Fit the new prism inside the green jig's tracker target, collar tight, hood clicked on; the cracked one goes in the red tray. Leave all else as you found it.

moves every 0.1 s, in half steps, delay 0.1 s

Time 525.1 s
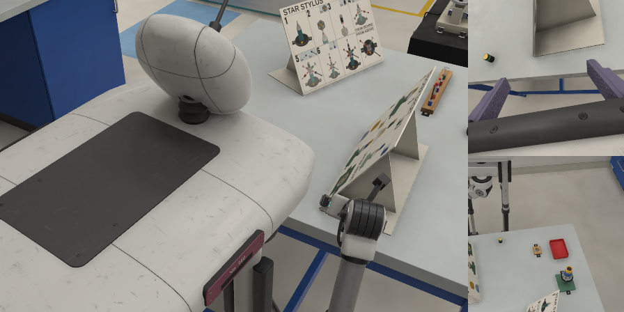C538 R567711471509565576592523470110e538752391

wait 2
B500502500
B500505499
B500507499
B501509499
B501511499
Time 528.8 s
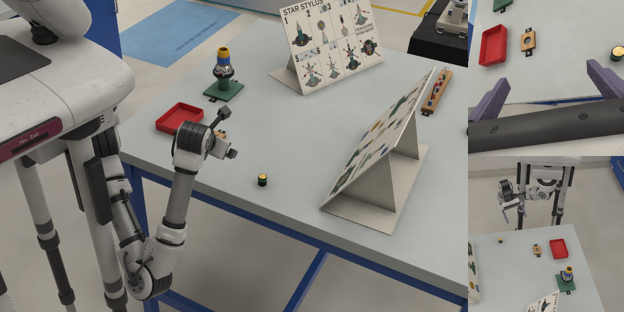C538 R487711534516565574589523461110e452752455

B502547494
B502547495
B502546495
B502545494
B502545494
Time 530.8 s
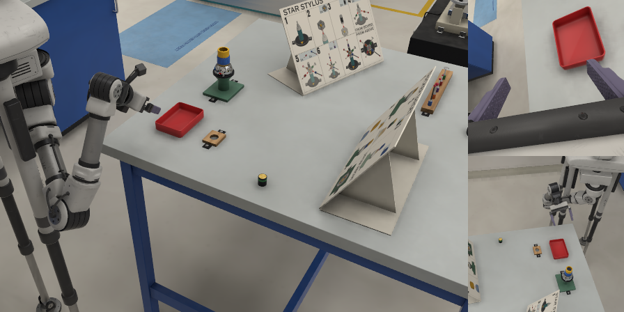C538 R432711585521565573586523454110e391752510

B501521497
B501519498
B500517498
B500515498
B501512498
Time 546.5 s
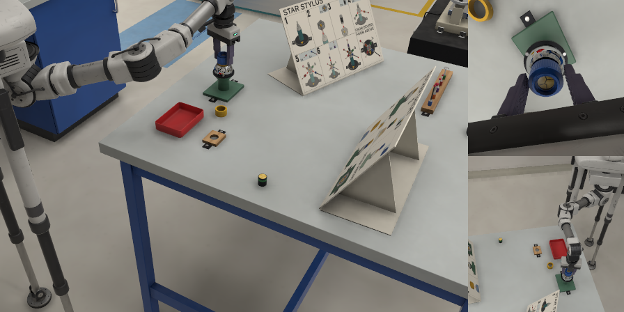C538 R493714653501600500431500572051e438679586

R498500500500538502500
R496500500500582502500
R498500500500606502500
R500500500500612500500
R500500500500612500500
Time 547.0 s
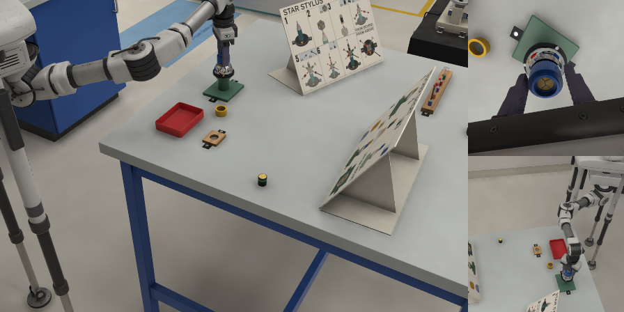C538 R493714653500600500483500599051e438678585

R500500500500612502500
R500500500500612502500
R500500500500612500500
R500500500500612500500
R500500500500612502500
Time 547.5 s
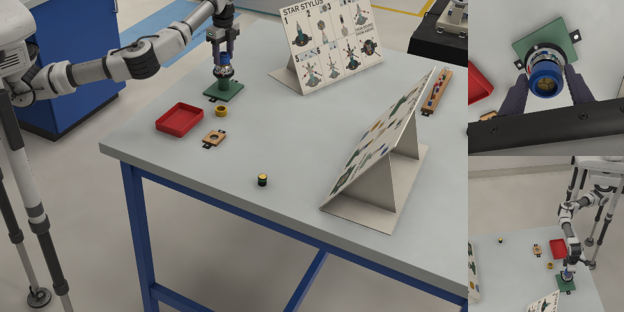C538 R493714653500600500576500565051e437677585

R500500500500612502500
R500500500500612500500
R500500500500612500500
R500500500500612500500
R500500500500612502500
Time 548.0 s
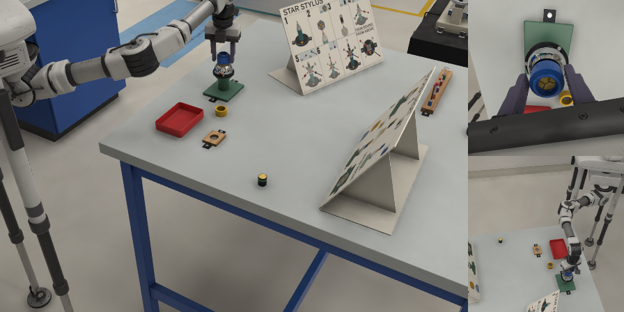C538 R493714653500600500595500469051e437675585

R500500500500612502500
R500498500500612500500
R500498500500612500500
R500500500500612500500
R500500500500612502500
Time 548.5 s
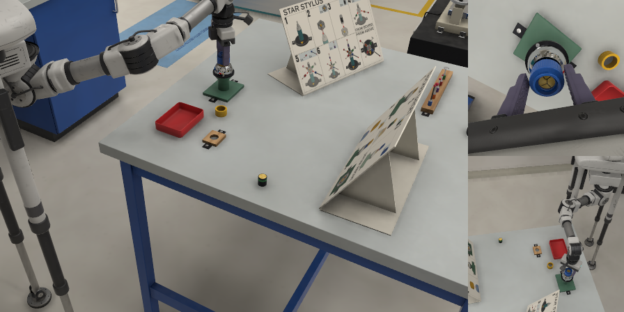C538 R493714653500600500523500403051e436672585

R500500500500612502500
R500500500500612502500
R500500500500612500500
R500500500500612500500e500496500
R500500500500612502500
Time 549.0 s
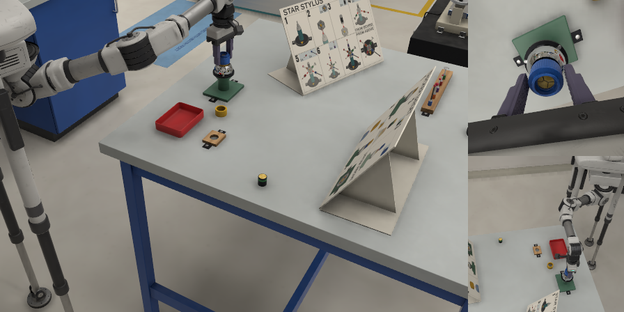C538 R493714653500600500428500430051e435670585

R500500500500612502500
R500500500500612500500
R500498502500608500500
R500498500500576502500
R500500500500532502500
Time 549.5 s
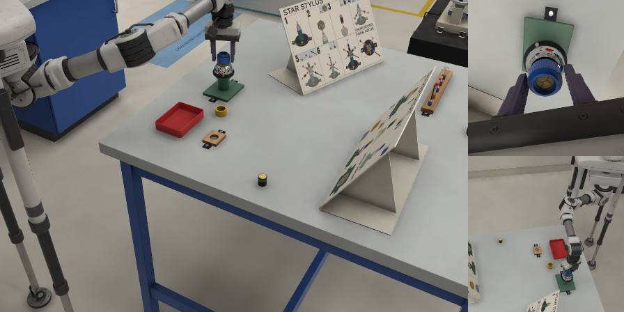C538 R493714653501600500401501514051e435668585

R500500500500506500500
hold
R500500500500500500460
R500500500500500500460
R500500500500500500460
R500500500500498500460
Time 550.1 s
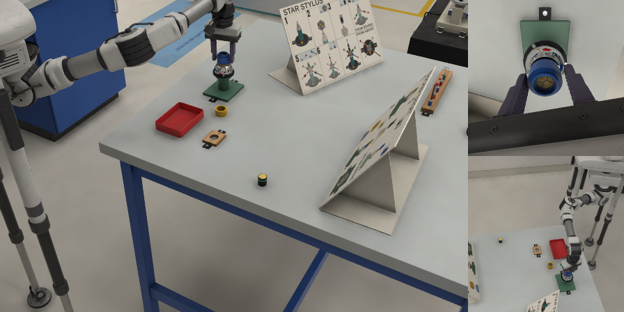C538 R493714653500600500404500529049e434667585

R498500500500498500490
R498500500500500500490
R498500500500498500490
R498500500500462500500
R498500500500418500500
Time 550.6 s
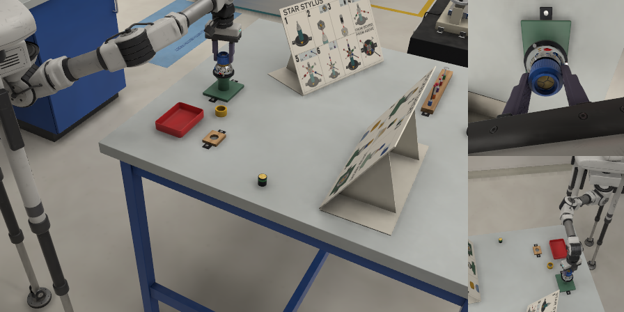C538 R493714653500600500404500528042e434667585

R498500500500394500500
R498500500500388498500
R500500500500388498500
R500500500500388498500
R500500500500388498500
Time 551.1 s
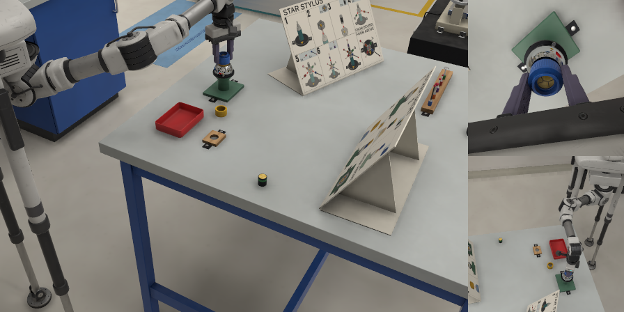C538 R493714653500600500424500435042e435670585

R500500500500388498500
R500500502502388498500
R500500502502388498500
R502500502502388498500
R502500502502386498500
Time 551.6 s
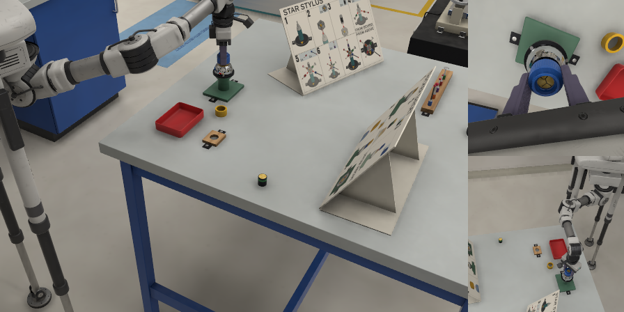C538 R492714653500600499516499401042e436672585

R502500502502386498500
R500500504502388498500
R500502504502388498500
R500502504502388500500
R500502504502388500500
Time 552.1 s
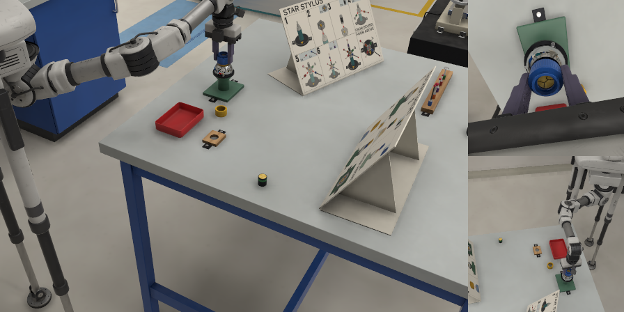C538 R493714653500600499593500463042e437674585

R500502504502388500500
R498502504502386500500
R498502504502386500500
R498502504502388500500
R498502504502388500500
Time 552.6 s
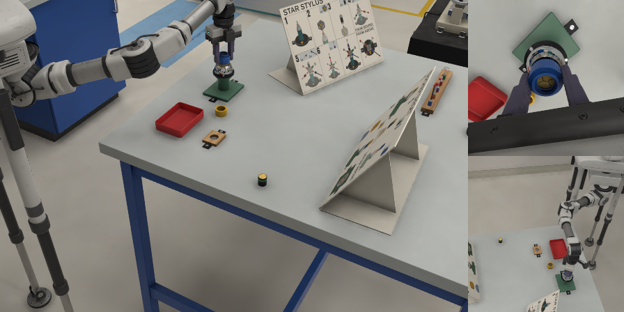C538 R493714653500600499580500560042e437676585

R496502504502386500500
R496502504502386500500
R496502502502388500500
R496502502502388500500
R496502502502388500500
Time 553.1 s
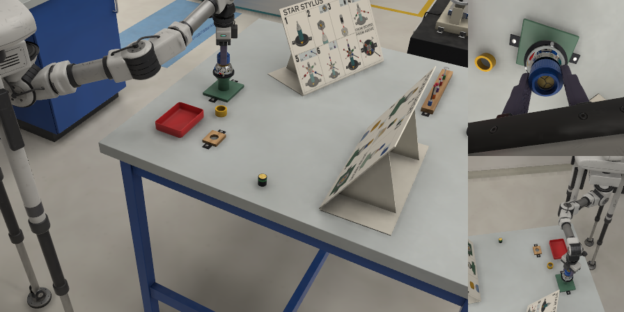C538 R493714653500600499490501599042e437677586

R496502502502390500500
R496502502502424500500
R496502500502468500500
hold
R496502500500500502500
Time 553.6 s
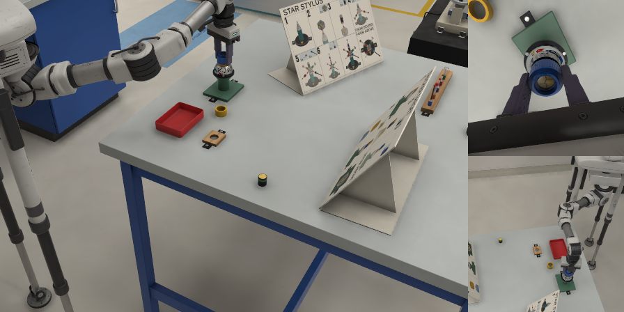C538 R493714653501600500432500573042e438678585

R496502500500500502500
R500500500500500500500
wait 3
R500500500500500500510
R500500500500500500509
hold
hold
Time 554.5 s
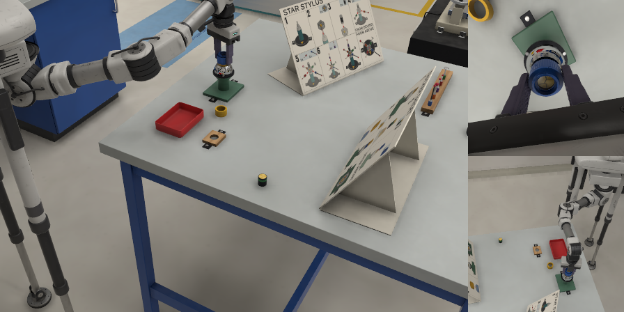C538 R493714653501600500431500573051e438678585

hold
R498500500500530502500
R496502500500574502500
R498502500500602502500
R500500500500610502500
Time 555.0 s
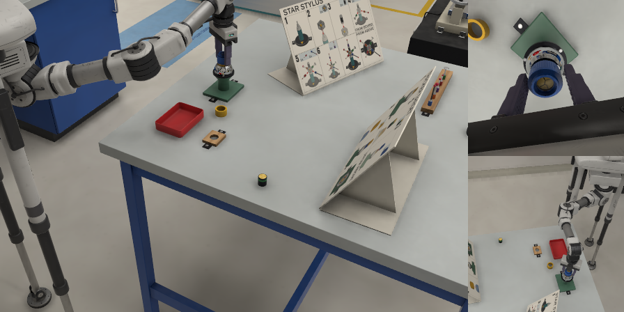C538 R493714653500600500460500592051e438678585

R500500500500612502500
R500500500500612500500
R500500500500612500500
R500500500500612500500
R500500500500612502500
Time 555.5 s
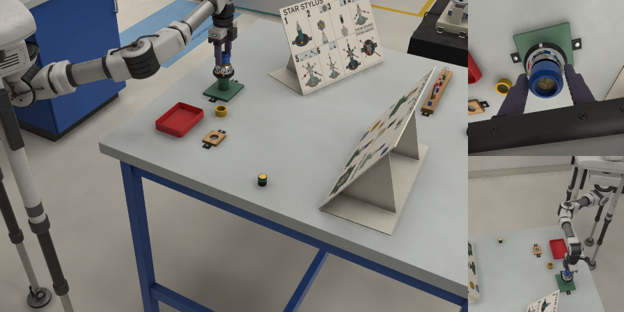C538 R493714653500600500558500582051e437676585

R500500500500612502500
R500500500500612500500
R500500500500612500500
R500500500500612500500
R500500500500612502500
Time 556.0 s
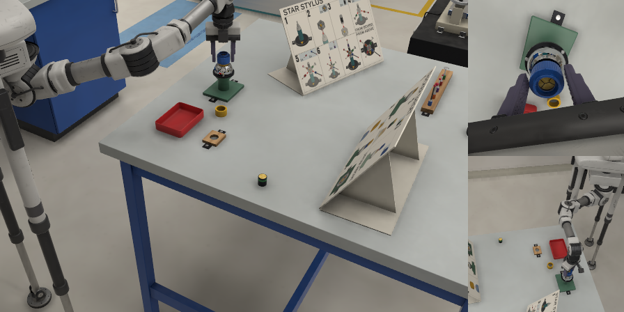C538 R493714653500600500600500493051e437674585

R500498500500612502500
R500498500500612500500
R500500500500612500500
R500500500500612500500
R500500500500612500500
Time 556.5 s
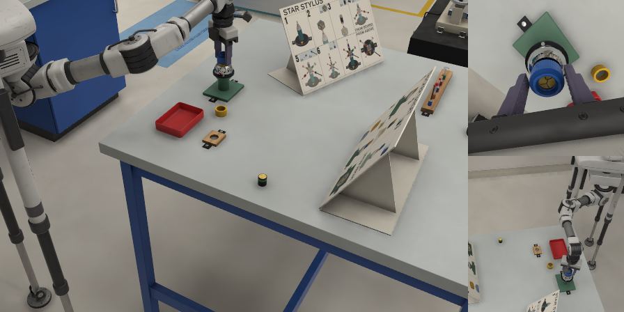C538 R493714653500600500546500411051e436672585

R500500500500612502500
R500500500500612502500
R500500502500612500500
R500500500500612500500
R500498500500612500500
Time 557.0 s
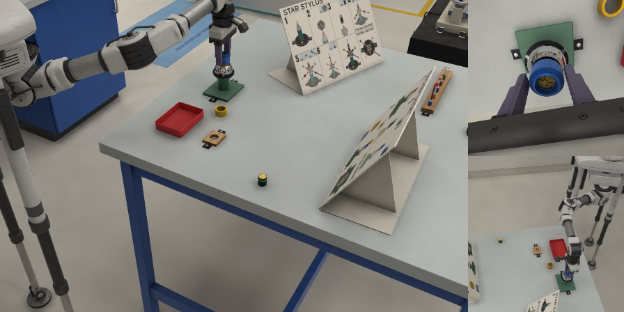C538 R493714653500600500448500415051e435669585

R500500500500612502500
R500500502502612502500
R500500500502612500500
R500498500500612500500
R500500500500584502500
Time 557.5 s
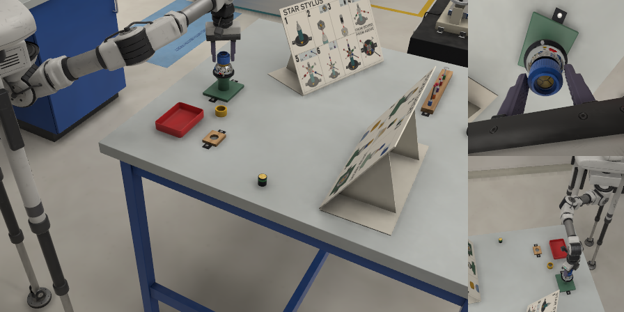C538 R493714653501600500400501501051e434666585

R500500500500540502500
hold
hold
R500500500500498500460
R500500500500498500460
